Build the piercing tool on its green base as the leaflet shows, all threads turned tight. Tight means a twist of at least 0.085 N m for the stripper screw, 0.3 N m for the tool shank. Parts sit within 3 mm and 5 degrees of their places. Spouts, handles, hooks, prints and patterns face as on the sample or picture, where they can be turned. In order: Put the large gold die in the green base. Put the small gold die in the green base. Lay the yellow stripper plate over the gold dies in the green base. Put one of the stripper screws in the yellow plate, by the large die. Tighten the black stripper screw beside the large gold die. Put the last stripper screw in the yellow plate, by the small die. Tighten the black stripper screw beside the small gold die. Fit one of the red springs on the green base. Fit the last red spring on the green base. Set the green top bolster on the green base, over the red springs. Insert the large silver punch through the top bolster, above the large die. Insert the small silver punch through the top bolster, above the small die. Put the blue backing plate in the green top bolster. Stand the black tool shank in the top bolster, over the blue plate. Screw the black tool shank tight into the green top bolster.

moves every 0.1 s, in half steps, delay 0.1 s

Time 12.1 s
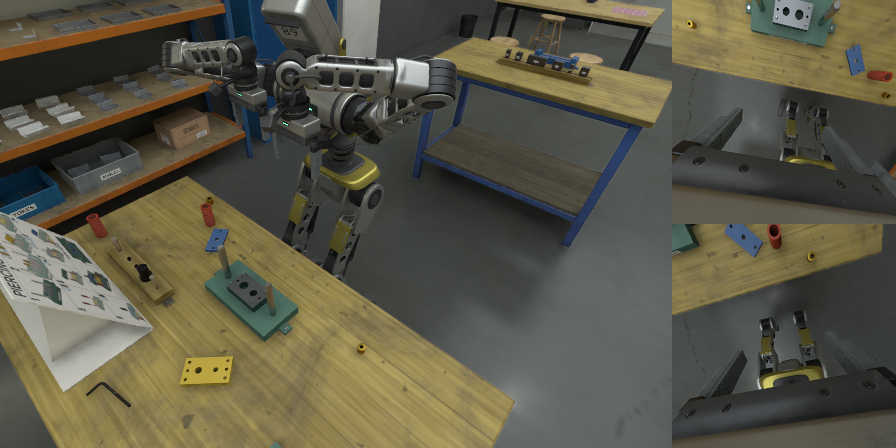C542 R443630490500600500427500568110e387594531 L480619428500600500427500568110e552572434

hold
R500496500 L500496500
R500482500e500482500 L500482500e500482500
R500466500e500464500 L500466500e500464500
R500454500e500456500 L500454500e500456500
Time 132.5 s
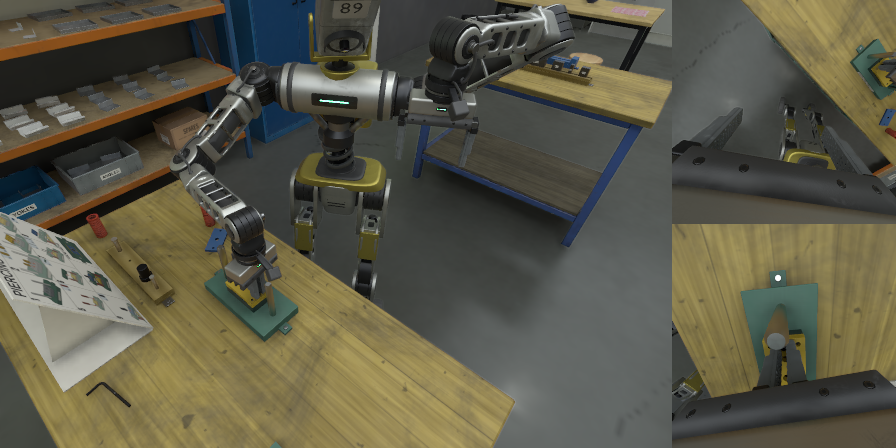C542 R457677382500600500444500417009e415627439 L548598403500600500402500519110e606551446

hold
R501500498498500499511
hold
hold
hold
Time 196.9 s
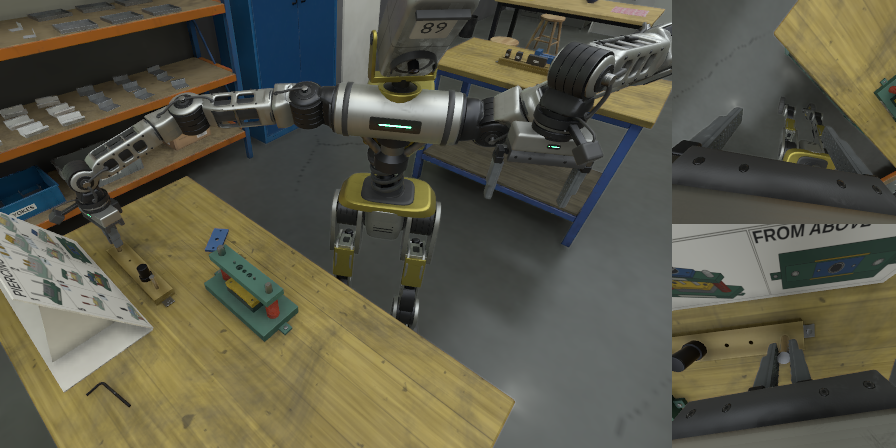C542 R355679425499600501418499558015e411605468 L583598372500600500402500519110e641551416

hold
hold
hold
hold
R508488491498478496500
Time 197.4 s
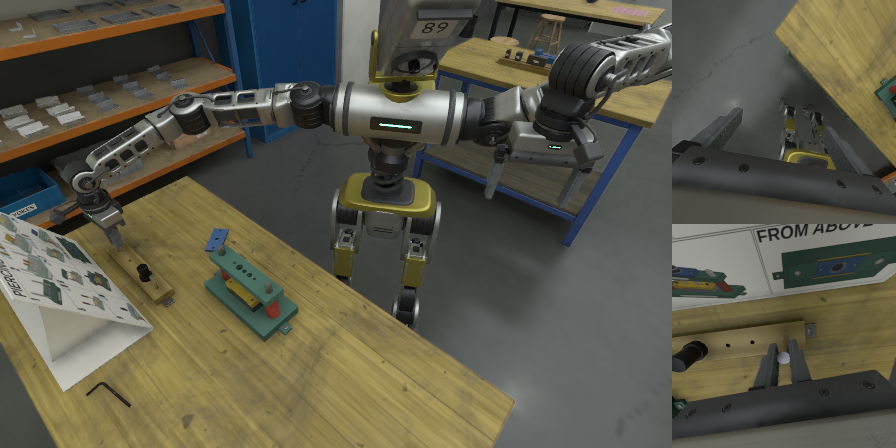C542 R356679425498600501418498558015e411605468 L584598373500600500402500519110e641551416

R503486495498454496500
R498482499497424498500
R493480503498400499500
R498478503500390500500
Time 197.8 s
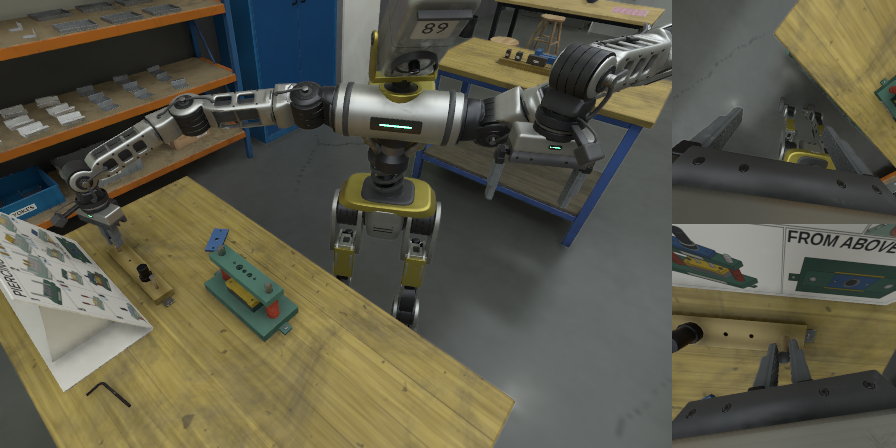C542 R355679425500600500405500531016e411606467 L584598372500600500402500519110e641551416

R501478503500390500500
R502476504500390500500
R502476504501398503500
R504490500501436503500
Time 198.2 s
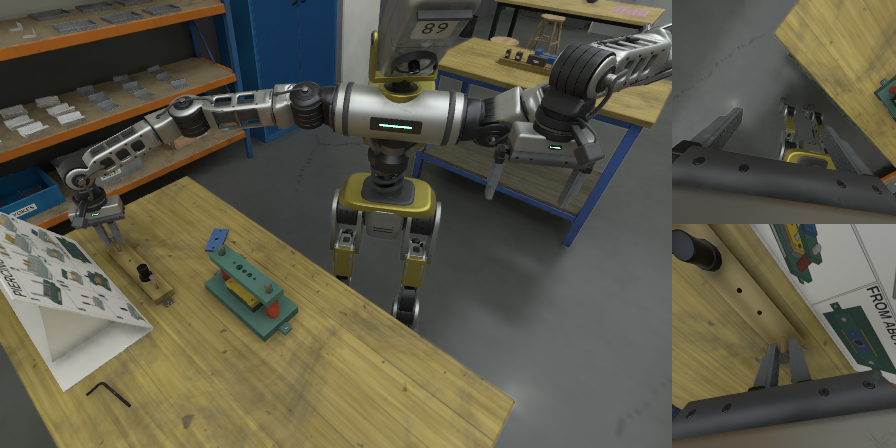C542 R354677425501600499412500453015e411606467 L584598372500600500402500519110e641551416

R501514498
R500522500501496498500
hold
hold
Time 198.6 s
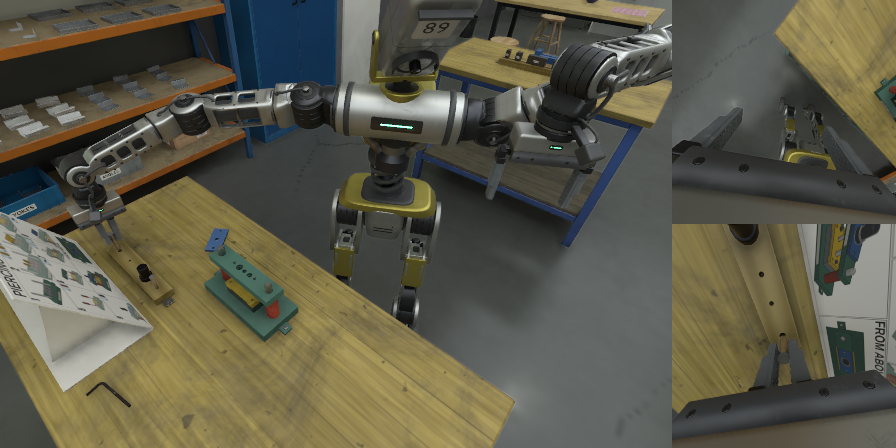C542 R354677425500600500429500430015e411606467 L584598372500600500402500519110e641551416

R508498495499500502500
R513498489497500501500
R517500487497500501500
R514502488497502501500
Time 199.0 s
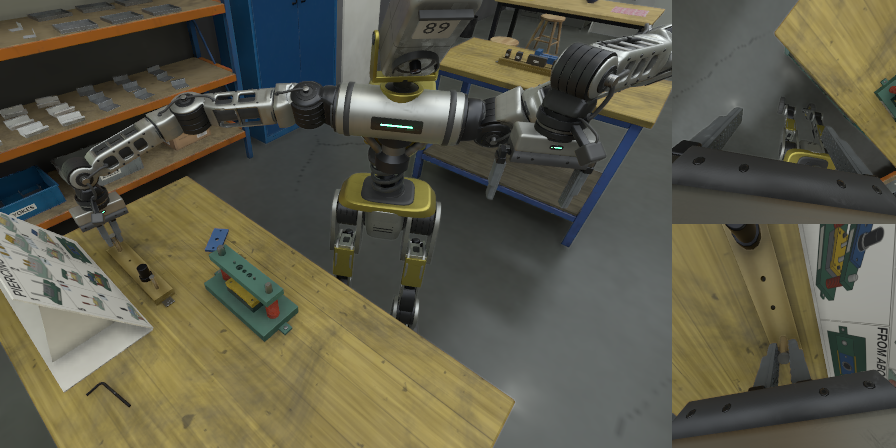C542 R355678424499600499429499429015e411606468 L584598372500600500402500519110e641551416

R509506493497500501500
R502508497
R500506500
hold
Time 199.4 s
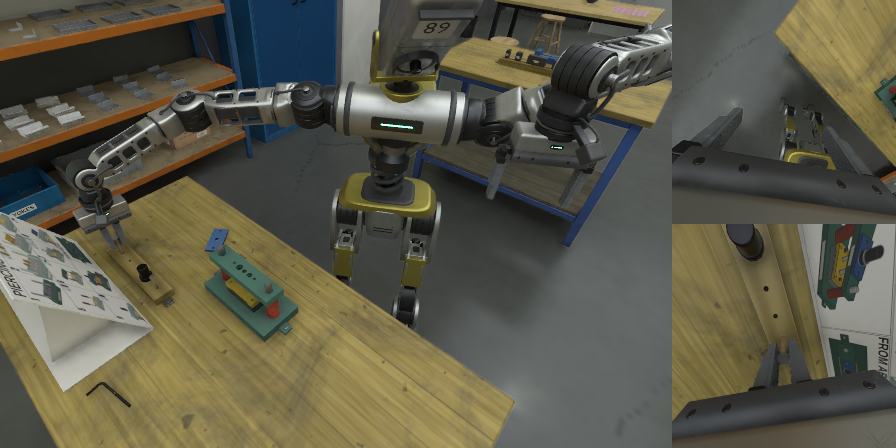C542 R358678422499600497429497430015e411605470 L584598373500600500402500519110e641551416

hold
R500504500
R500502500500500500510
hold
hold
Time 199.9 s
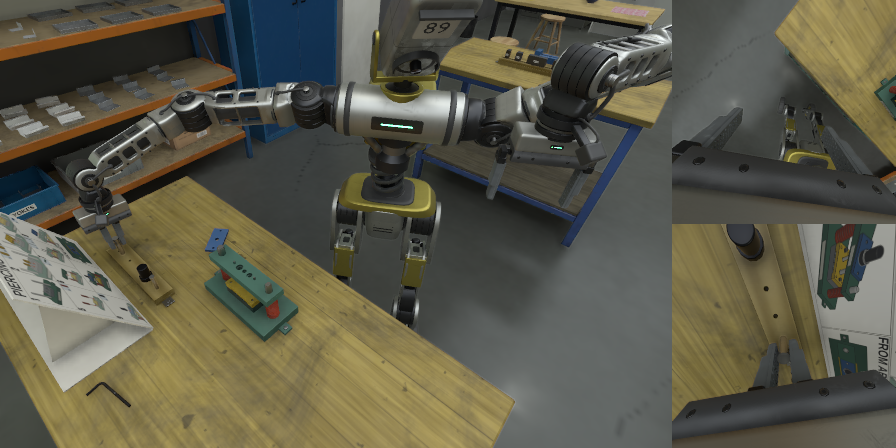C542 R358678422499600496429497430025e411605470 L584598372500600500402500519110e641551416

hold
R500500500
R500490500503500499500
R499480502
R500476500505500499500
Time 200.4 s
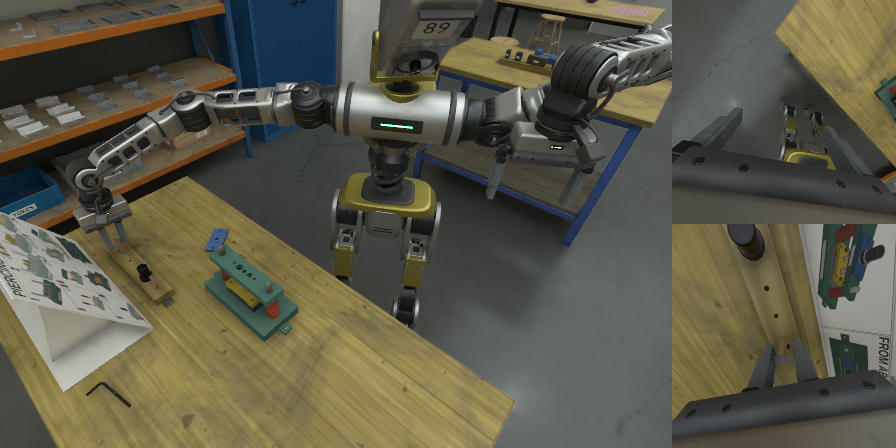C542 R358677423499600497429497430025e411605470 L584598372500600500402500519110e641551416

R501478503
R500486500503500499500
hold
hold
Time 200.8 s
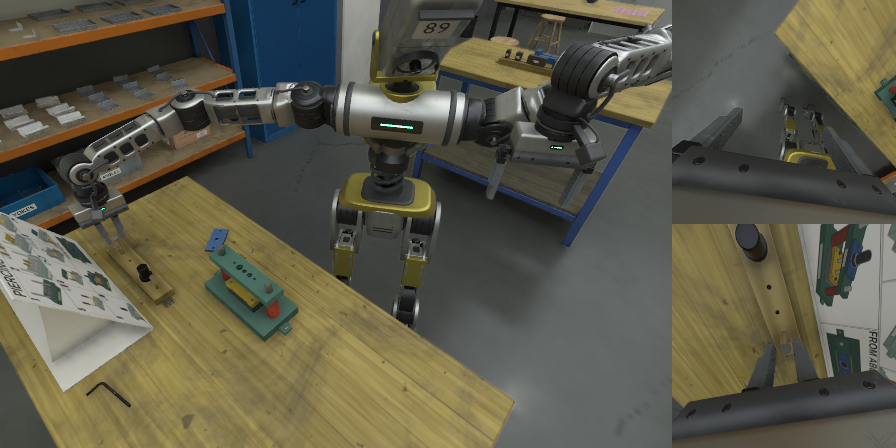C542 R358673423500600500429500430025e411604470 L584598372500600500402500519110e641551416

R500500500500500500475
hold
hold
hold
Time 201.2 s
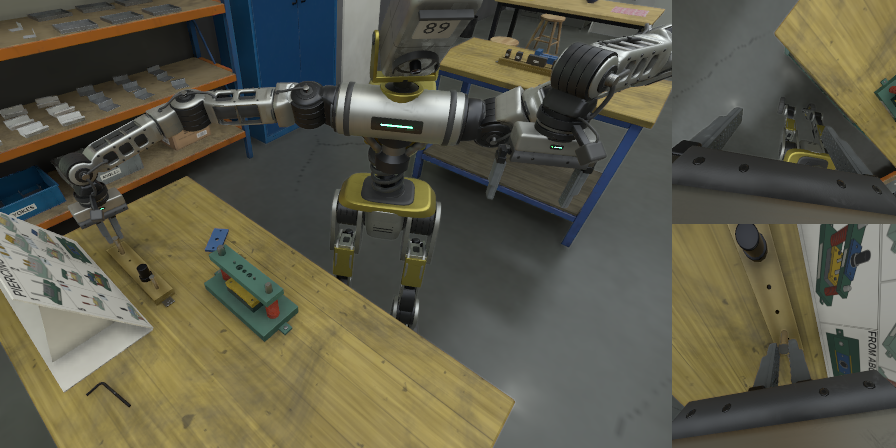C542 R358673423500600500429500430015e411604469 L584598372500600500402500519110e641551416

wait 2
R500488500
R501470498
R504442498
R512422496
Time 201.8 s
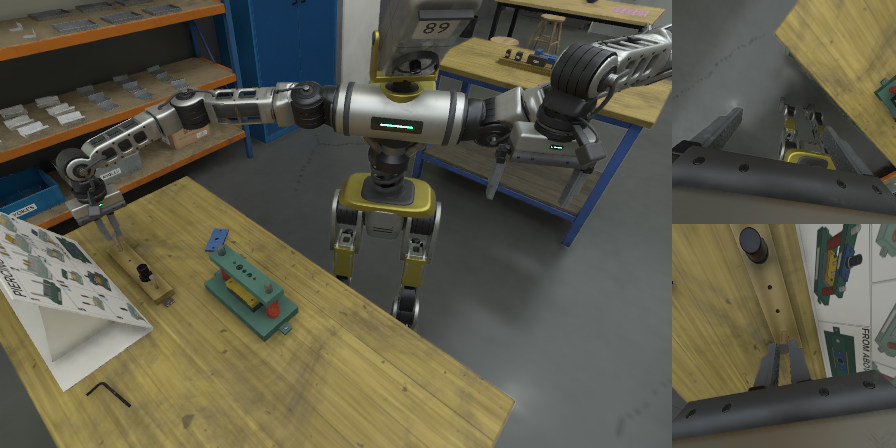C542 R358669423500600500429500430015e411604470 L584598372500600500402500519110e641551416

R538422488500496500500
R564434478500494500500
R586454470501492498500
R598474465499490497500
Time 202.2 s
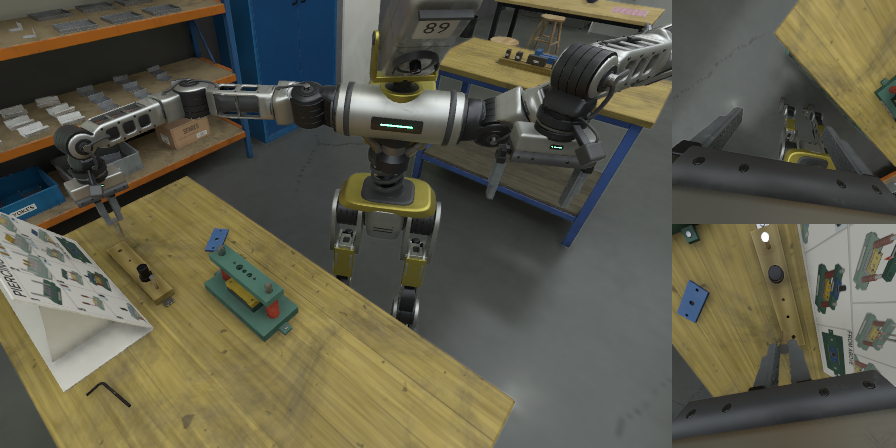C542 R366654420499600500431500428015e411600476 L584598372500600500402500519110e641551416

R602482463499490497500
R603484464501490498500
R604484462500490500500
R604484462498490499500
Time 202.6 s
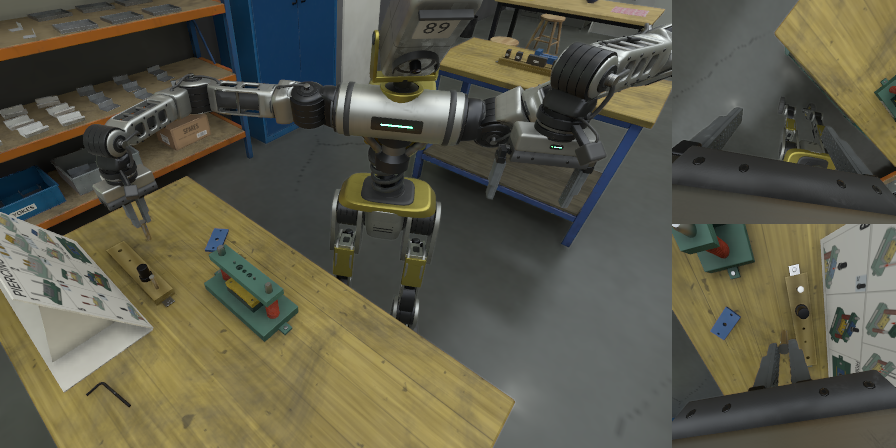C542 R390649411499600501437500422015e412599480 L584598372500600500402500519110e641551416

R603484464499490497500
R602484463499490497500
R603484461501490498500
R602482463501490498500e497500451 Le500500500
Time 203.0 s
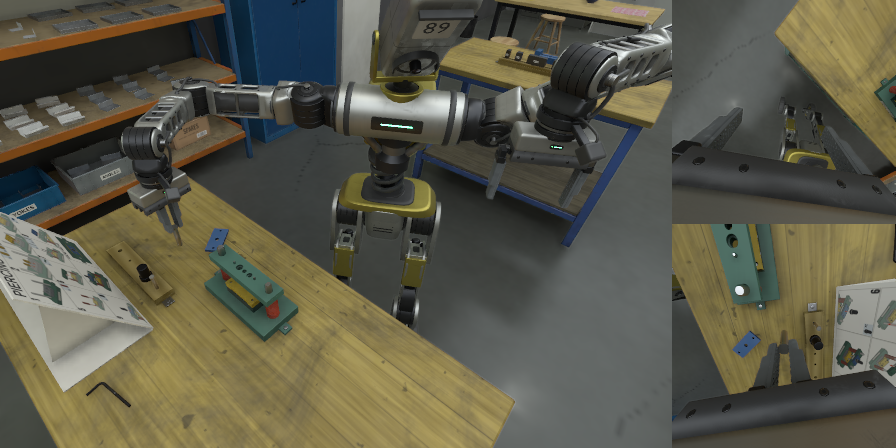C542 R413645403500600500443500418015e411599476 L584598372500600500402500519110e641551416

R602482463500490500500
R601482465498490499500
R599492466501490498500
R590500467501490498500
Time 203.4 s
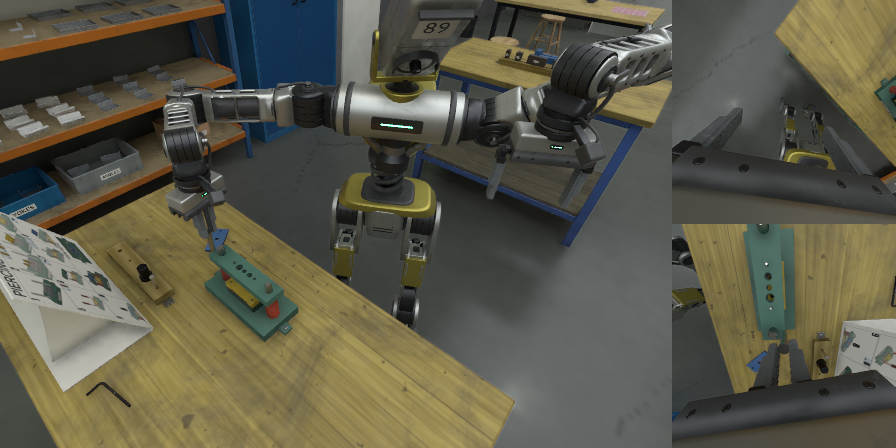C542 R432642396500600500449500414015e411600464 L584598372500600500402500519110e641551416

R563520477
R532536489498496499500
R511538497
R503526499
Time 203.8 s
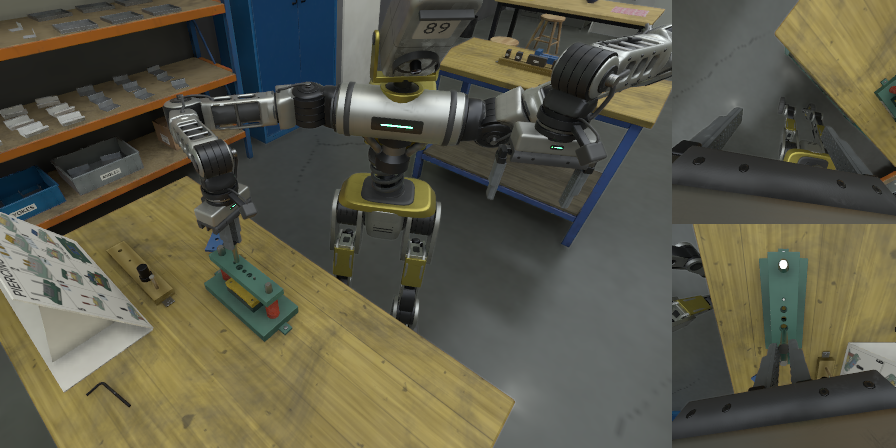C542 R447647391500600500453500412015e413602454 L584598372500600500402500519110e641551416

R501514498
hold
hold
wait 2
R500504500
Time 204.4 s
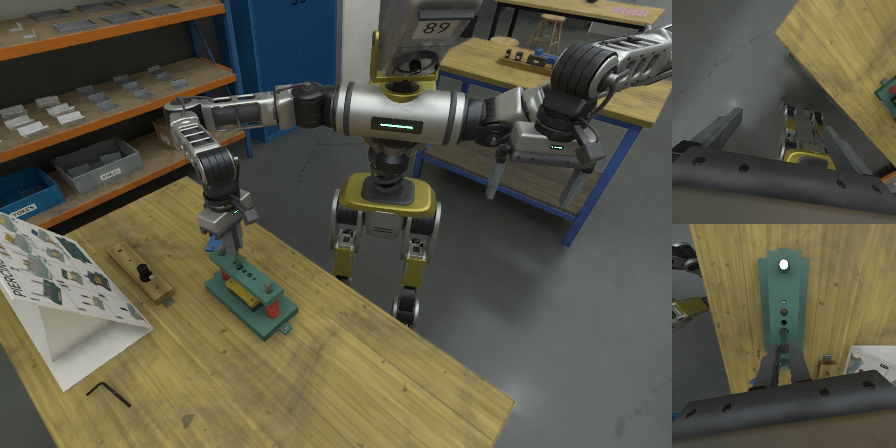C542 R447649391500600500453500412015e413603454 L584598372500600500402500519110e641551416

R499510502
R499516502
R502518501
R502520501
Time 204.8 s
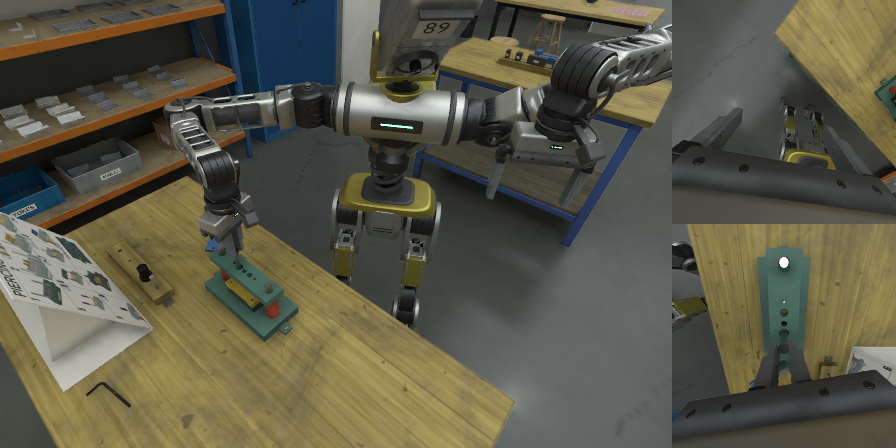C542 R447652391500600500453500412015e412603455 L584598372500600500402500519110e641551416

R500522500
R500532500
R500538500
R500542500
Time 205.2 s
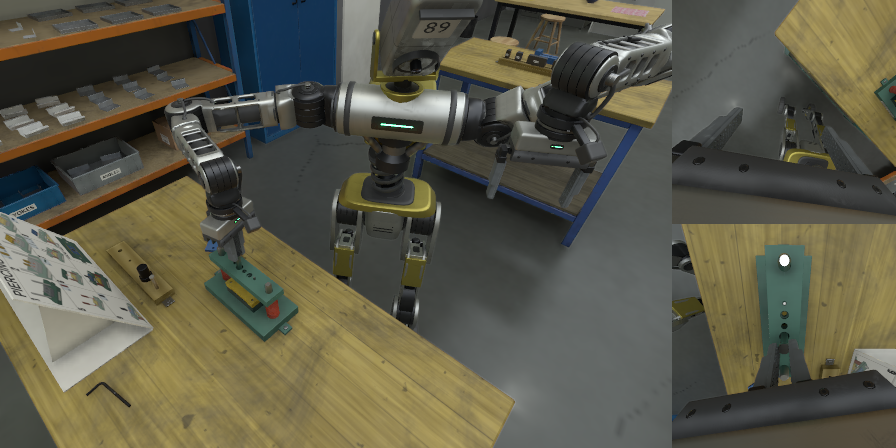C542 R447655391500600499453499412015e413604455 L584598373500600500402500519110e641551416

R500546500
R500542500
R500532500
hold
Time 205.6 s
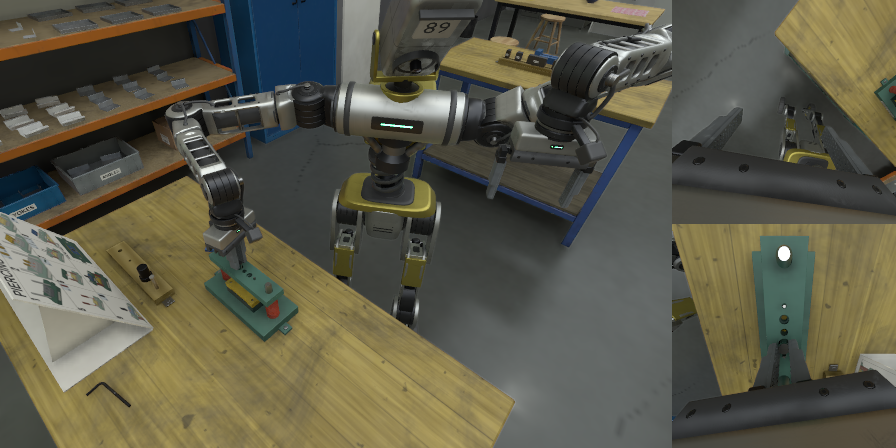C542 R447662391500600499453499412015e413606455 L584598373500600500402500519110e641551416

hold
hold
R500512500503500499511
hold
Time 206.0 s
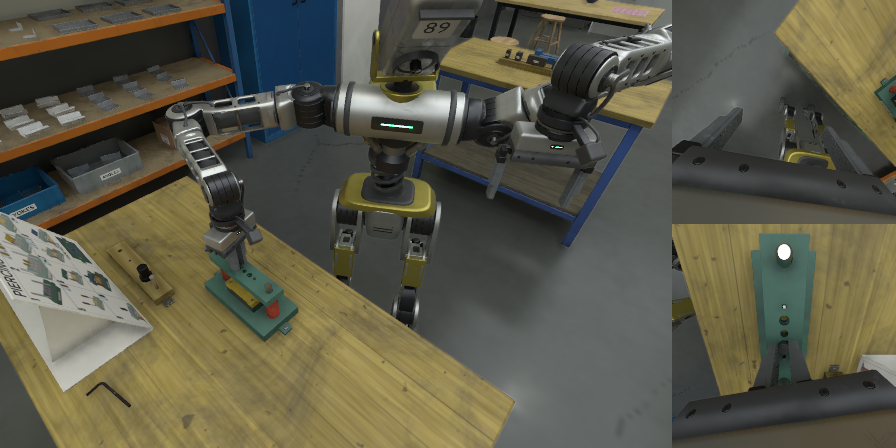C542 R447663391500600500453500412017e413606455 L584598373500600500402500519110e641551416

R500504500
hold
hold
hold
R500494500
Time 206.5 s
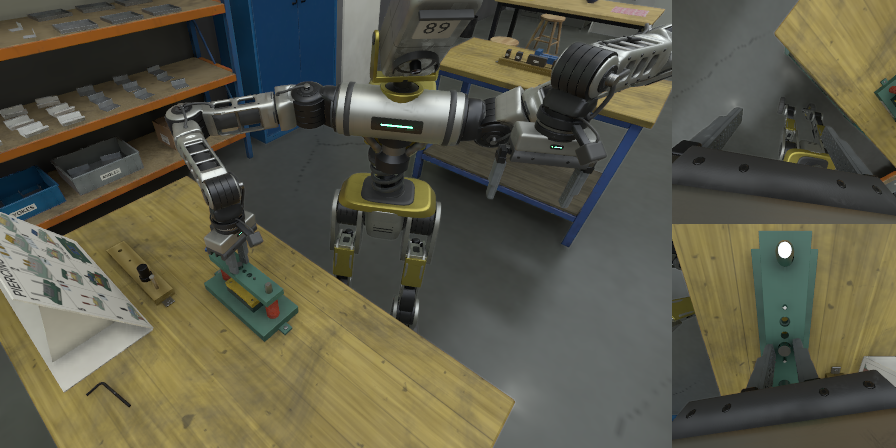C542 R447664391500600500453501412026e413606455 L584598372500600500402500519110e641551416

R500488500
R501486498
R501486498
hold
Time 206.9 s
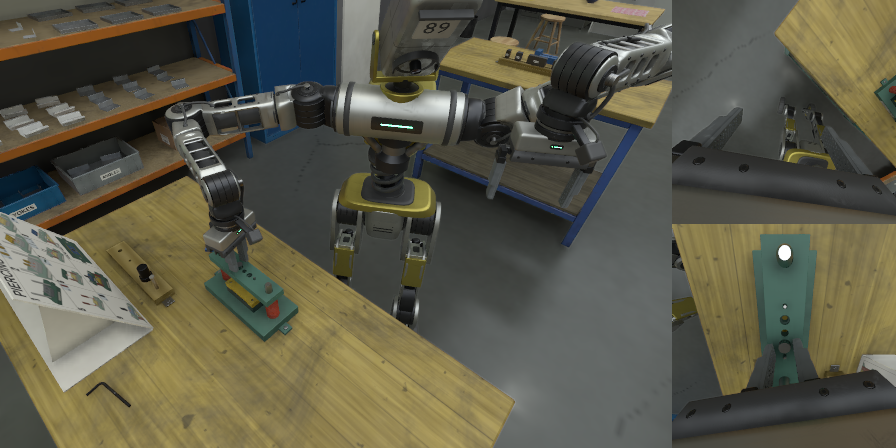C542 R447662391500600501453501412026e413606455 L584598372500600500402500519110e641551416

hold
R500500500
R500500500499500502474
hold
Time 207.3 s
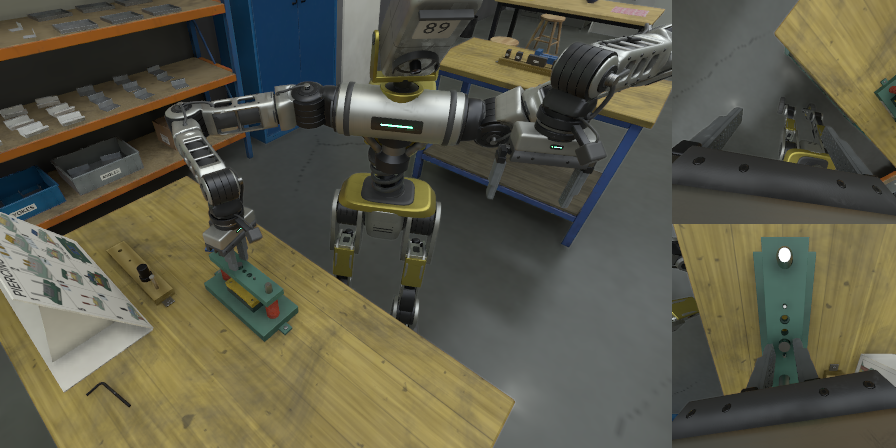C542 R447661391500600501453501412023e413606454 L584598372500600500402500519110e641551416

R500500500500500500500
hold
R500504500
R500508500
R500514500
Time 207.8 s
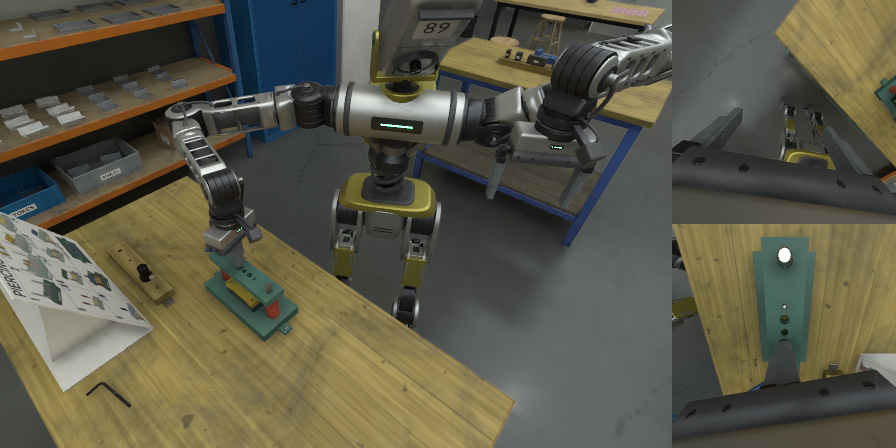C542 R447661391500600500453500412000e413606454 L584598372500600500402500519110e641551416

R500518500
R500526500
R499528502
R499528502e500500500
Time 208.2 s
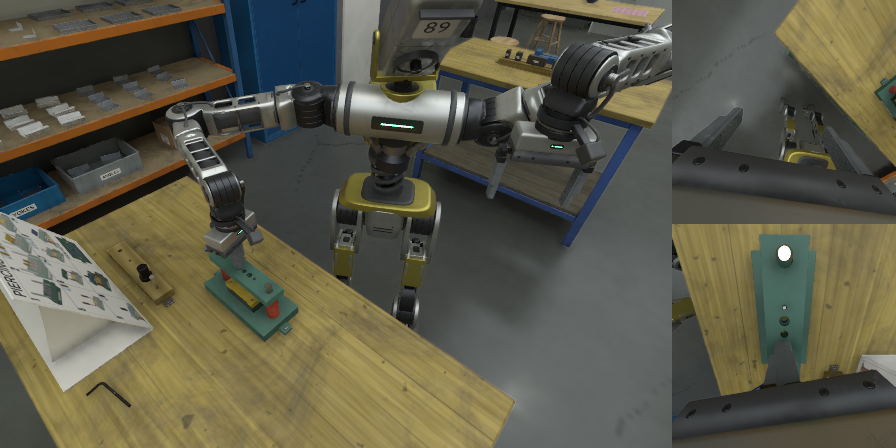C542 R447663391500600500453500412000e413606454 L584598373500600500402500519110e641551416

R499526502
R499530502
hold
hold
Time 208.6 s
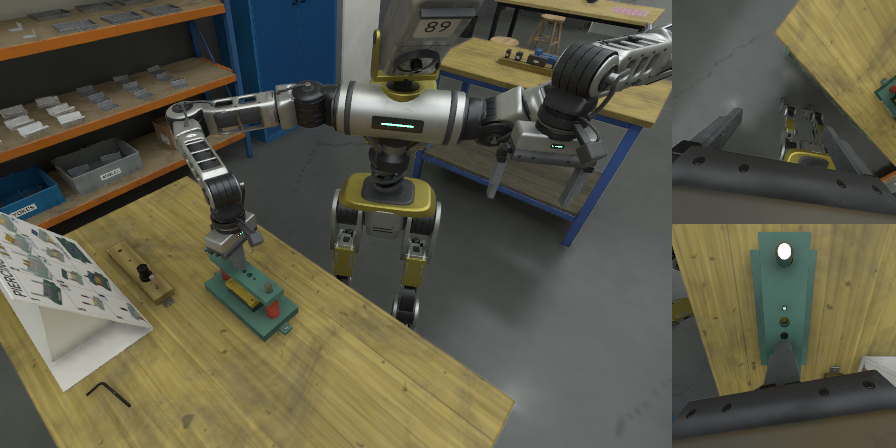C542 R447664391500600500453499412000e413606454 L585598373500600500402500519110e641551416

R499534502
R499538502
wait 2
R499526502
R499510502
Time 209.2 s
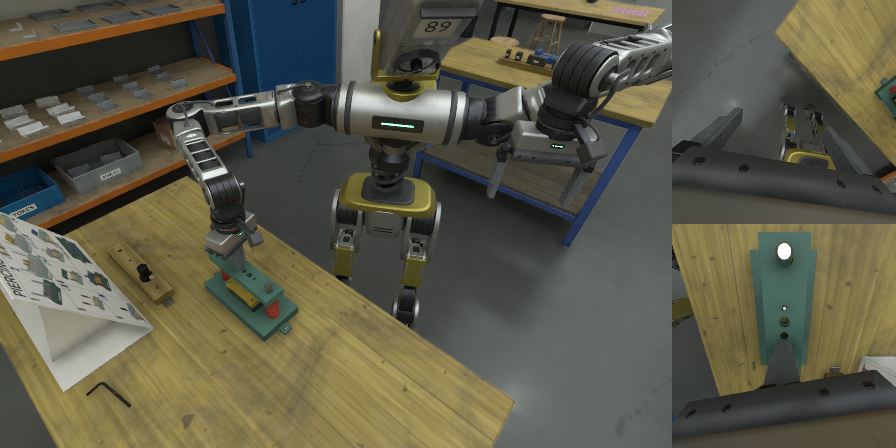C542 R447664391500600500453500412000e413606454 L585598373500600500402500519110e641551416

R495482501
R486452501
R460442501
R432458504500500500534
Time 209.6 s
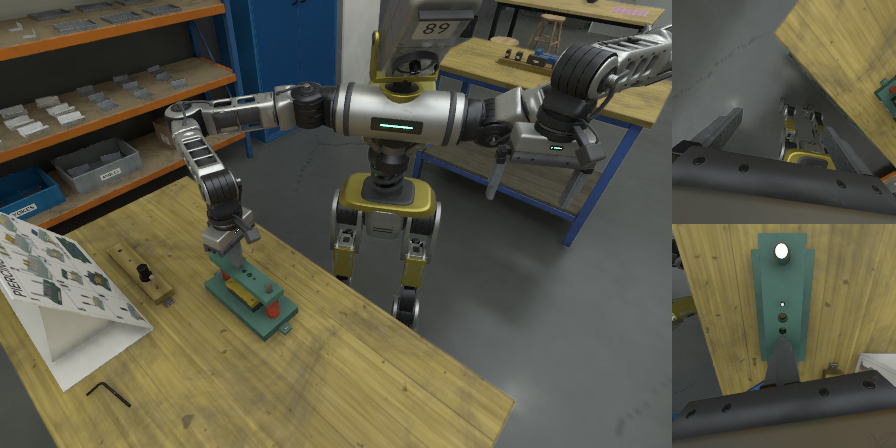C542 R446659391500600501453500412000e413605455 L584598372500600500402500519110e641551416

R412484503500498500500
R400504503
R396512505500498500500
R396512505
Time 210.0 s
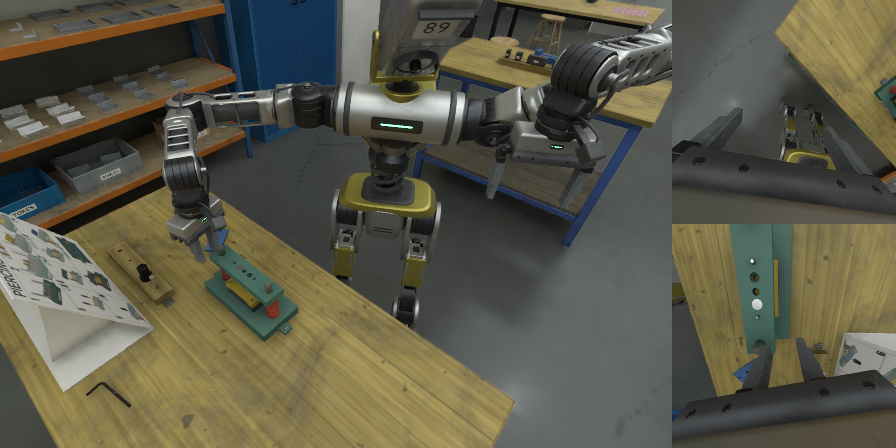C542 R428654392500600501454501411034e411603462 L584598372500600500402500519110e641551416

R397514504
R399516505499498502500
R404520505
R414526504499498502500
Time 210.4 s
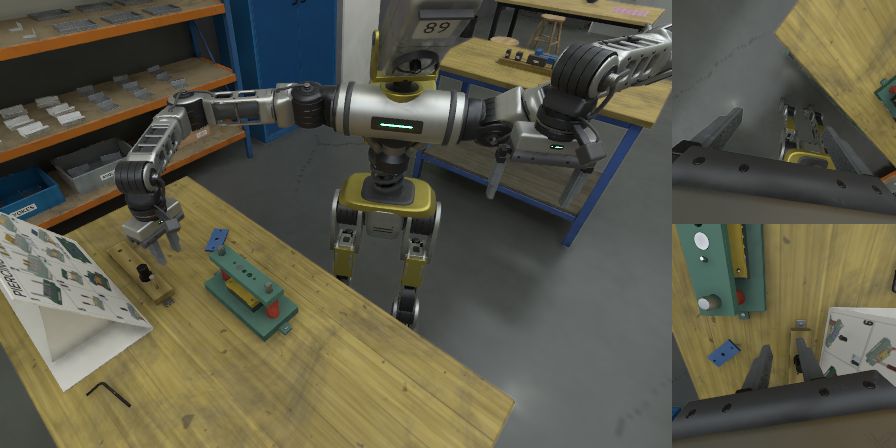C542 R405657393500600500455501411034e411603465 L584598372500600500402500519110e641551416

R442538503
R471546499
R489540498
R498526499
